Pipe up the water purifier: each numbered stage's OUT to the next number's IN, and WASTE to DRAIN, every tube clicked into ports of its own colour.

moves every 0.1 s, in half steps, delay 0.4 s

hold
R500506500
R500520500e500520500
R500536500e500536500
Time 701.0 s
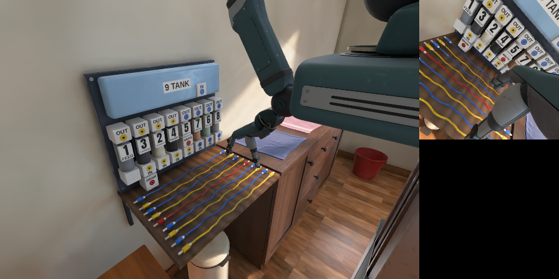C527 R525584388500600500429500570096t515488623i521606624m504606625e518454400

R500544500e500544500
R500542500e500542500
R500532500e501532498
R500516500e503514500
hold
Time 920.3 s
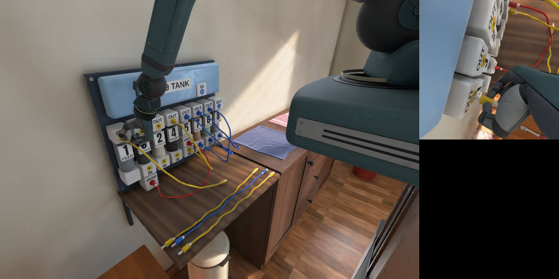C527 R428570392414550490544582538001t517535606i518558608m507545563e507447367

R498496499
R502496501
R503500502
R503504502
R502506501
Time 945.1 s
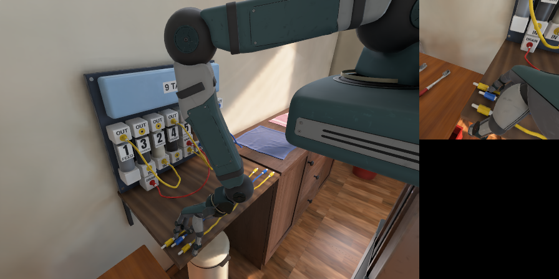C527 R480628342474585455429515569049t515503624i515590626m506543575e492496350

R474498520500504497500
R475498518500504497500
R484500510
R495500503
hold
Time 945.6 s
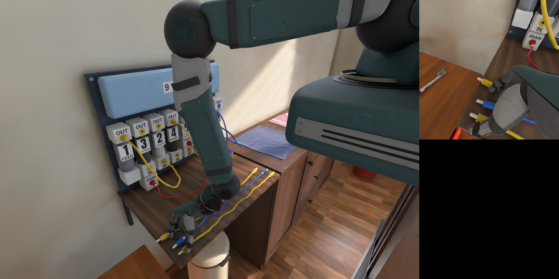C527 R473629346476586455432518571049t515503624i515590626m506543575e492493353

hold
R501484506499504504500t501504496i500494491
R504470511498506509500t502510489i501490485
R505476517498510516500t500512483i501490483
R507492521497514523500t500510486i501491490
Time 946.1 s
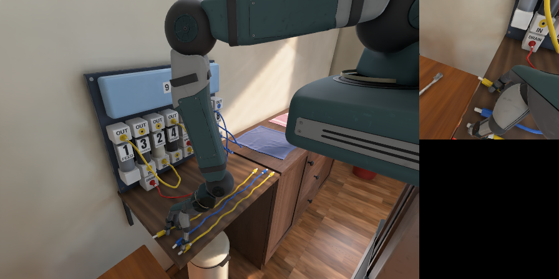C527 R471629347477586456433519572049t515503624i515590626m506543575e492492354

R508504522495514522500t500509492i501490496
R507512521497512520500t501509497i501490499
R506514518496512518500t501511499i501494500
R505514517496510518500i501495500
R505516517496510517500t500502498i501494497m500500498
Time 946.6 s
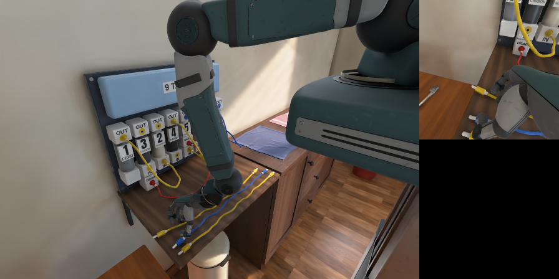C527 R472624352460581457438511578026t516518607i516574608m506543575e493495357

R505518517498510516500t500496500i500497500m500500499
R504516514499508514500t500499500
R503512512500506513500t501502501m500500501
R503510510500506510500t501509497i502491496m500500499
R504508508498504506500t500502500i500501500m500500501
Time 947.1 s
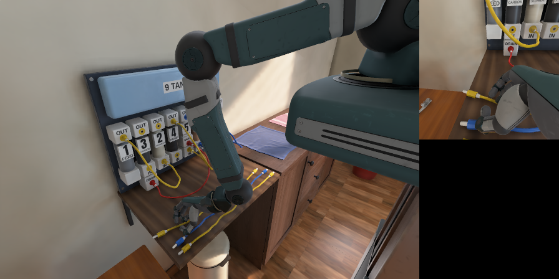C527 R473628356444572459444504583012t517527606i518564606m506543573e495507361

R502504504499502504500i500502501
Ri499505502
hold
hold
R482498496500498500500
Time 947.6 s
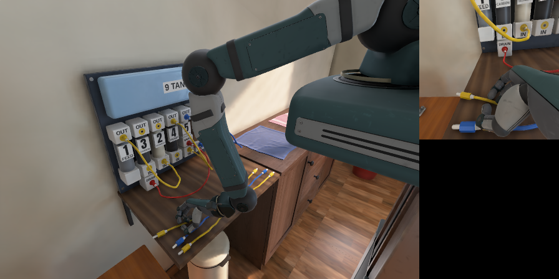C527 R473630358437567461448501585008t518530606i518563607m506543574e497513362

R463498491500496500500
R453498485500494500500
R453502485498494499500
R454508487498494499500
R459516488500494500500
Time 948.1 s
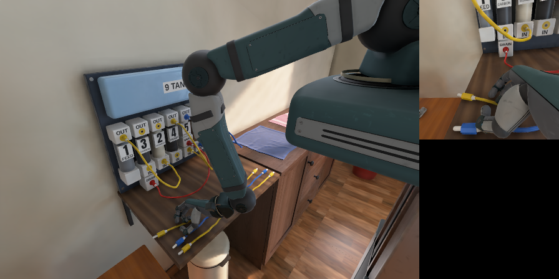C527 R469630357437566460446500584010t517529606i518565608m506543575e497513361

R472520493
R487518497
R497512500
hold
hold
